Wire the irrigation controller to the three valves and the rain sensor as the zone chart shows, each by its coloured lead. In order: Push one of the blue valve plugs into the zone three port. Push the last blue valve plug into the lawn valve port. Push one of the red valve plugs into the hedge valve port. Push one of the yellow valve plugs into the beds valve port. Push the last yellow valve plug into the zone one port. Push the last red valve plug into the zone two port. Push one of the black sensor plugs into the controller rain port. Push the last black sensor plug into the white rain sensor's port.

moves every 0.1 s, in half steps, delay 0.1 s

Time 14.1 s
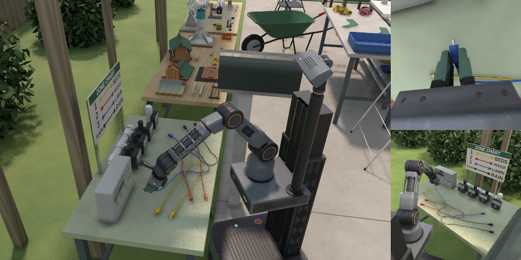C534 R454795556455589509517499598013e545708584

R455520488498498500500
R464514500
R480506503500498502500
hold
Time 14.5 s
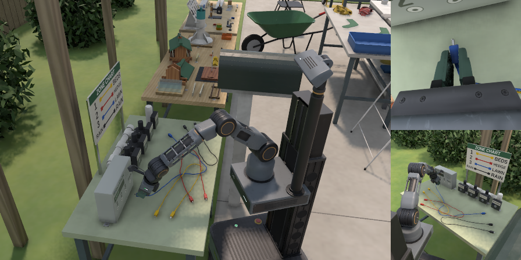C534 R446799553455589507516500599013e538716580

hold
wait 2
R500498498
hold
hold
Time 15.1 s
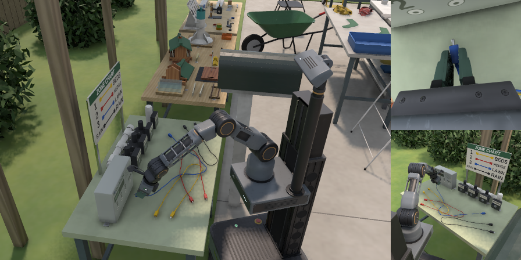C534 R445799553454589507516500599013e538716580

hold
hold
R494498506
R485496511
R475496517
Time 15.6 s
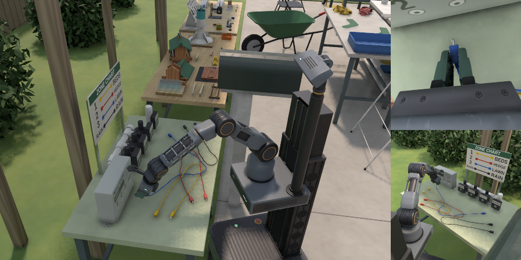C534 R445798553454589507516500599013e538716580

R469496520500502500500
R467496516
R469496512
R478500507
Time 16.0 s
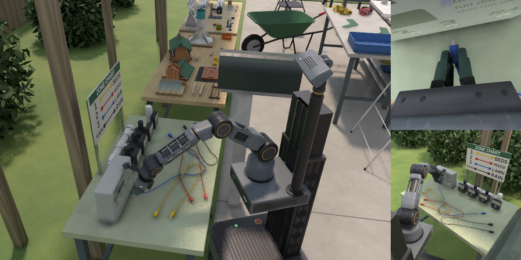C534 R439797557454589508516500599013e534719582

R484500503
R488500501
R490498501
R488498501
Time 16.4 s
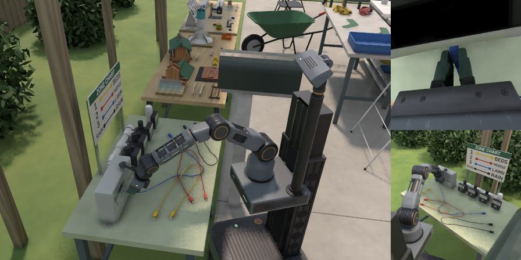C534 R435797558455589508517500599013e532722582

R486500503
R484498503
R482498503
R478500505
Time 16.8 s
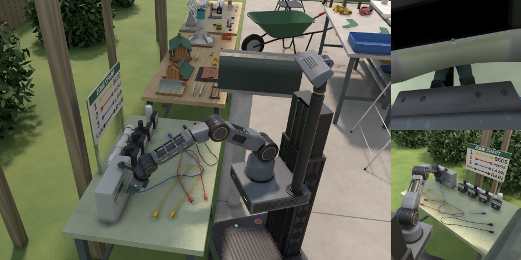C534 R434797558456589508516499599013e531724582

R476500505
hold
R482500503
hold
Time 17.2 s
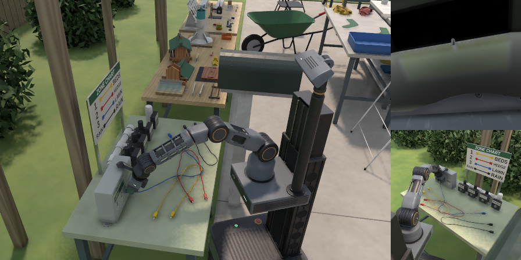C534 R433797558456590508516499599013e530725582

hold
R488500501
R496500502
R500500500
R504498500
hold
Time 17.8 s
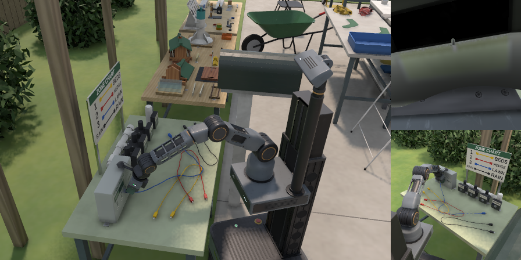C534 R433798558455589508516500599013e531724582

hold
R502498500500502500515
hold
hold
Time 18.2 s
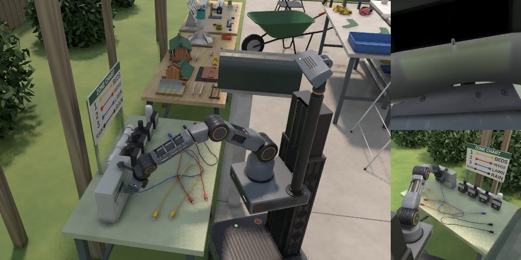C534 R433798558454589507516500599013e531723582

hold
hold
hold
R504498500
R514482501
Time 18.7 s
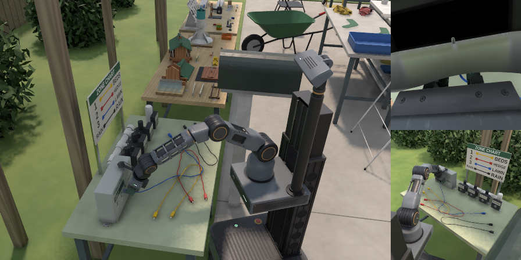C534 R434797558454589508517500599028e531723582

R528464503500500500526
R545450520500502500500
R556448543500508500500
R550462573500512500500
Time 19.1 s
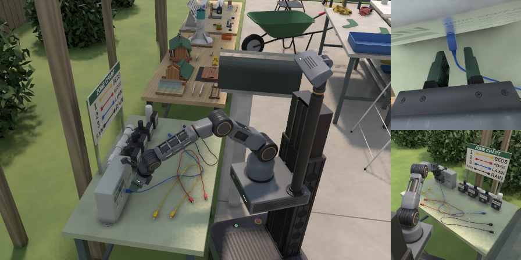C534 R439791560454589508517500599028e537716584

R541482594500516498500
R532496608500520498500
R530500610500520500500
R530502610500522500500
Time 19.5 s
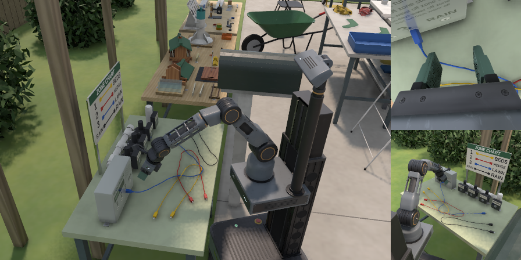C534 R448786578456589513528500596054e545705592

R528502610500522498500
R528502610500522498500
R530502610500524500500
R530502608502524500500
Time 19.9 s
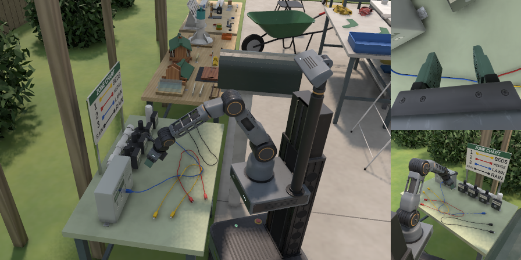C534 R455786601458589519543501590054e550701600

R528502608502524498500
R528502610500524498500
R528502608500524500500
R530502608500522500500
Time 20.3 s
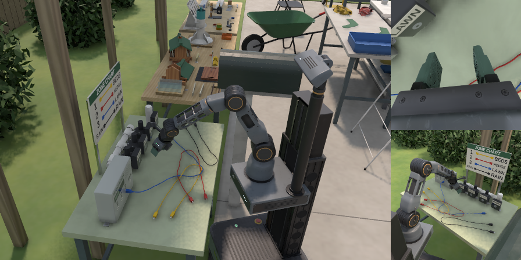C534 R461786625463589526558500582054e553699607

R528500610500522500500
R528500610500524500500
R528502608502522500500
R530508606502520498500
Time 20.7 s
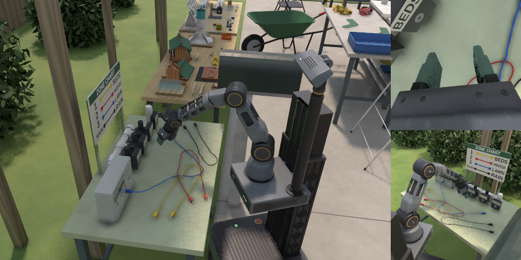C534 R468787648467589531571501571054e555698614

R530514606500520498500
R531522600500520500500
R527528590500516500500
R524530573502512500500
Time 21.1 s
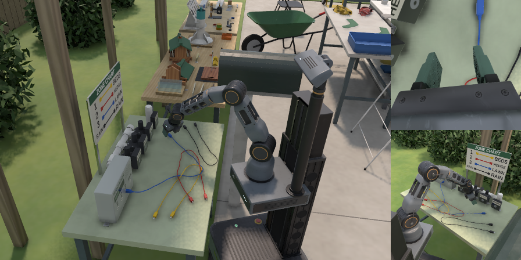C534 R474790670473589536580500560054e554700622

R521530559502510500500
R516526545
R510518533
R505510516500500500500
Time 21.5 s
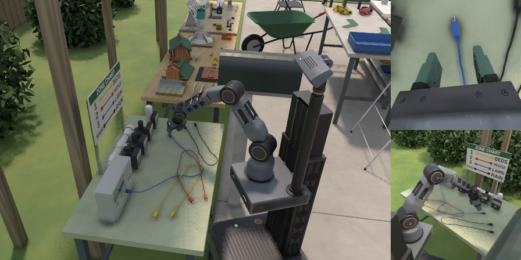C534 R479796683476589538584500554054e552704629

R502502506
hold
hold
R494512504500500500469
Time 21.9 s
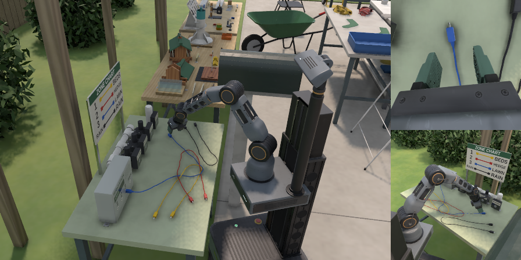C534 R479797686475589538584500554054e552704630

R485526509
R481540515
R479542517
R481540517
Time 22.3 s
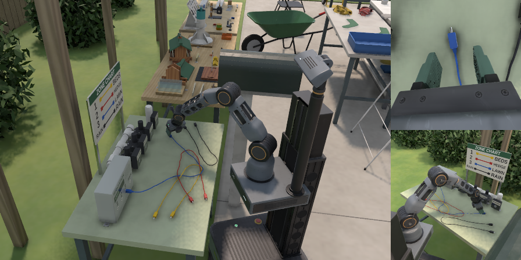C534 R477803688476589538584500554050e548708632

R485534515
R491526512
R496518508
R496510504
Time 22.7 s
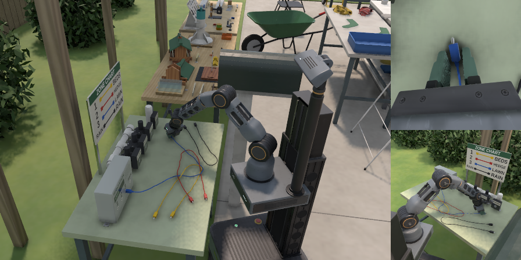C534 R474810691476589538584500554023e543713635

hold
hold
R500500500500502500477
hold
R500500500500500500500
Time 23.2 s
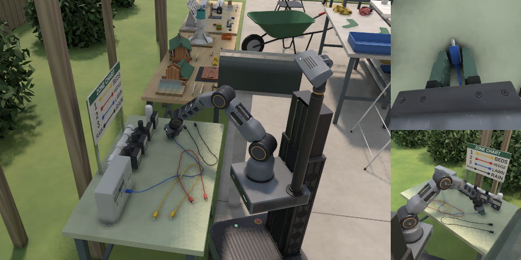C534 R473811691476589538585500553023e543714636

hold
hold
hold
hold
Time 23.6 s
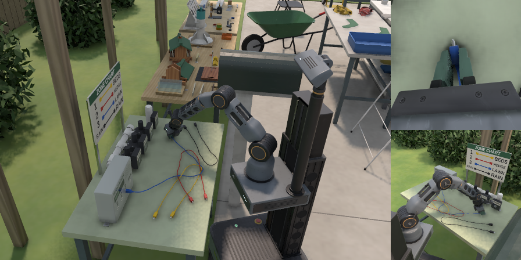C534 R473811691476589538585500553013e543714636

hold
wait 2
R502480494
R503460488500498500500
R501438478500490500500
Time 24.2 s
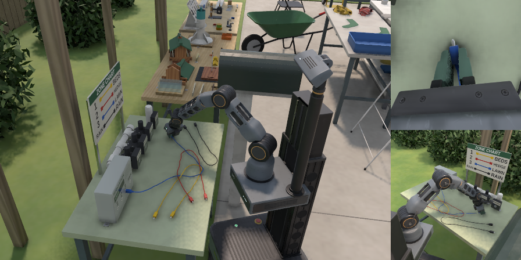C534 R474808690476589538585500553013e543713636

R498428466500484500500
R497430442500478500500
R496442422500474500500
R493462405500472500500
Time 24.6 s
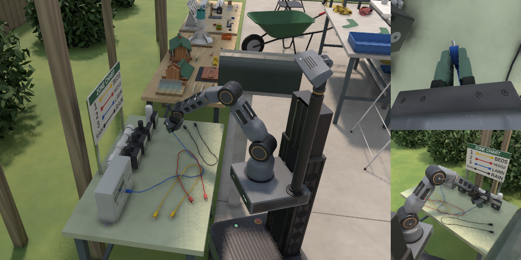C534 R473794681471589535577500564013e550705629

R491482397500472500500
R490498393500470500500
R492504393500468500500
R492506391500468500500
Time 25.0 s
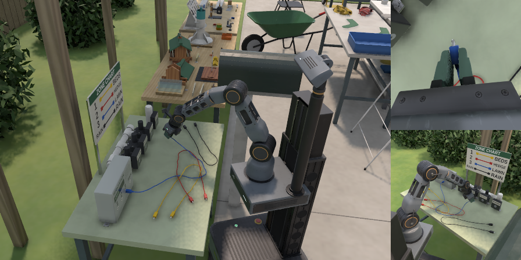C534 R471791659464589528561500579013e555699620

R490506391498468500500
R490506391498468500500
R492506393500470500500
R490506393500470500500
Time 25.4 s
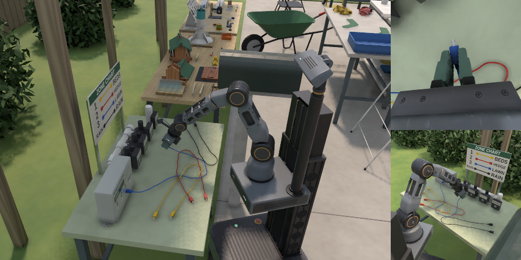C534 R469792636458589519541500591013e557697613

R488508395498472500500
R477512405498476500500
R466516420500478500500
R455520446500484500500
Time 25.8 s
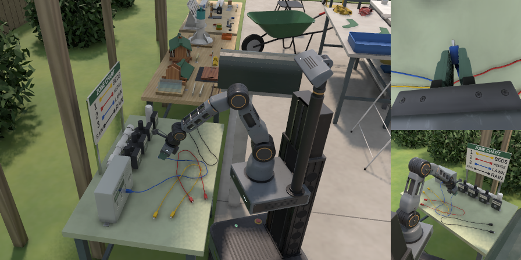C534 R466794615455589511523500597013e556697607

R452522469500488500500
R456520490
R466514500
R482506503
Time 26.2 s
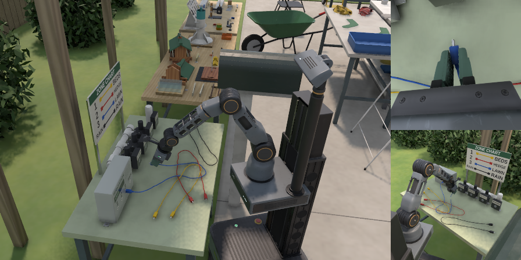C534 R456798609455589508516499599013e548702605

R494502502
hold
hold
R494498506
R489496509
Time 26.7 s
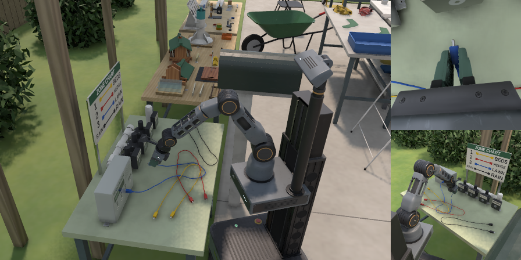C534 R455799610455589508516500599013e546704605

R483496513
R479496515
R475496517
R473498515
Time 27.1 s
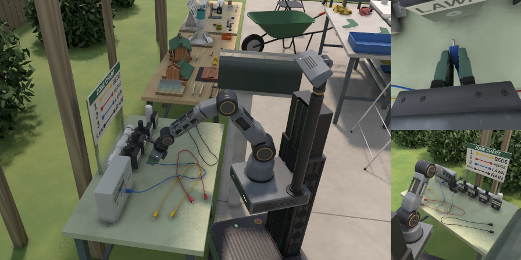C534 R451798612455589508516500599013e544705606

R473498511
R476498507500500502500
R482498505
R488500503
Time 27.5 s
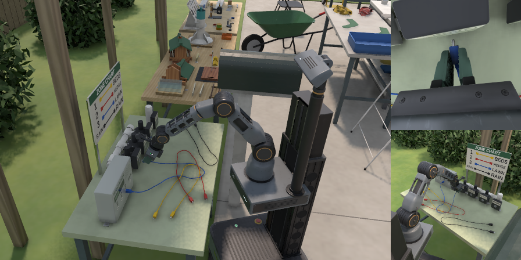C534 R446798615455589508516500599013e541708607

R488500501
R490500501
R488498501
R486498503
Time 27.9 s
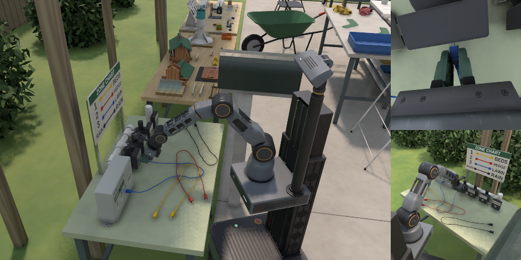C534 R444798615455589508516500599013e539709608

R484498503
R480498503
R478498505
R480498505500500504500
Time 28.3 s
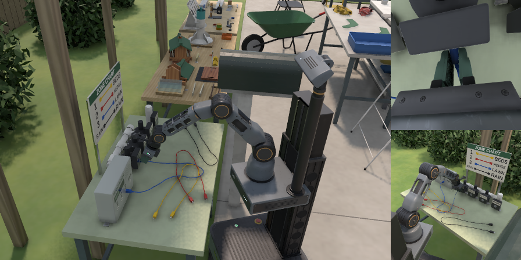C534 R443798615456589507516500599013e538710608

hold
hold
R488500501
R496500502
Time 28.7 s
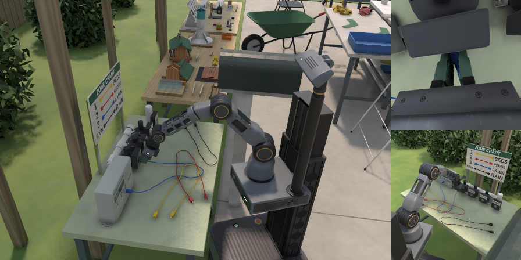C534 R442798615456590507516500599013e537711608

R500498500
R504498500
hold
hold
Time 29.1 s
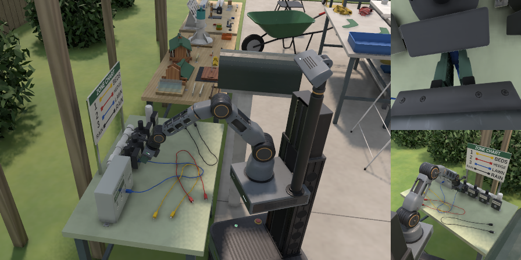C534 R442798615455589507516500599013e538710608

R502498500
R502498500500500500500
hold
hold
R500500500
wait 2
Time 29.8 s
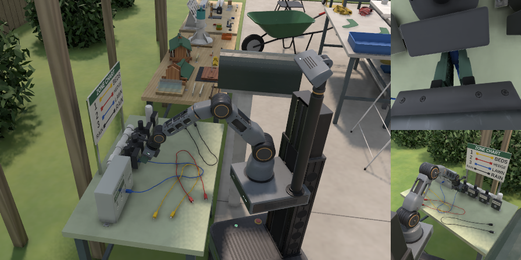C534 R442798615454589507516500599013e538710608

hold
R502500500500500500515
hold
hold
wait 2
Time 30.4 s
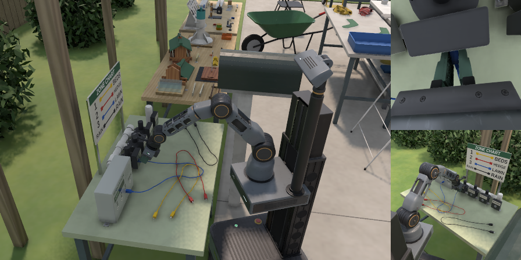C534 R442798615454589507516500599017e538710608

hold
hold
R508488498
R524470495500500500526
R539458488500494500500
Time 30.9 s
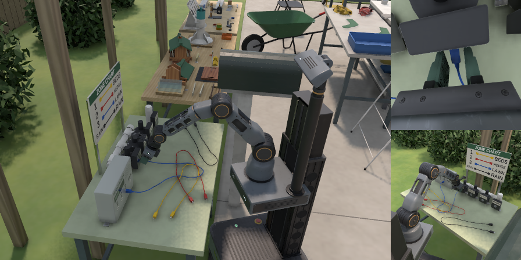C534 R443797615454589507516500599028e539709608

R545458480500484500500
R543466474500474500500
R540476472500466500500
R534484470500462498500
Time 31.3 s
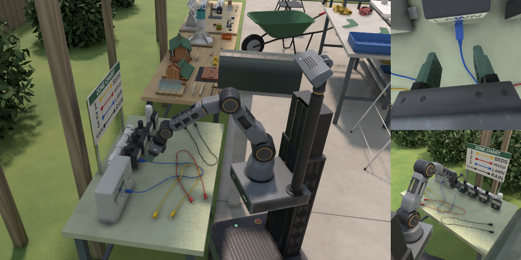C534 R452789611454589502505500600054e548702607

R532490470500460498500
R530494470500460500500
R530496472500460500500
R528498469500460500500
